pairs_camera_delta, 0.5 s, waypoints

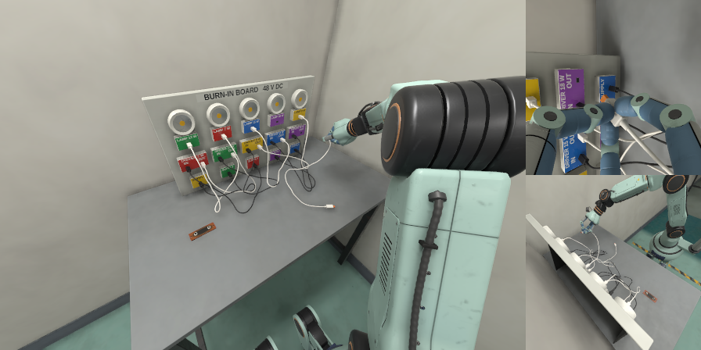R 282 -157 742, -18 1 98, -16 99 -4, 6, tips 0 -8 142, 12 3 144, -12 3 144. Base. Head -31 39. Camera 1344, 0 -78 -63

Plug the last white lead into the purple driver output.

position x=-50 y=-40 z=+91 rotation rx=+1.4 ry=-14.2 rz=-26.4 grip=-6 thumb thumb_x=+0 thumb_y=+4 thumb_z=-3 index index_x=-19 index_y=-4 index_z=-11 middle middle_x=+19 middle_y=-4 middle_z=-11 | base forward=+0 left=+0 turn_left=+0.0 | head pan=+0.1 tilt=+0.0
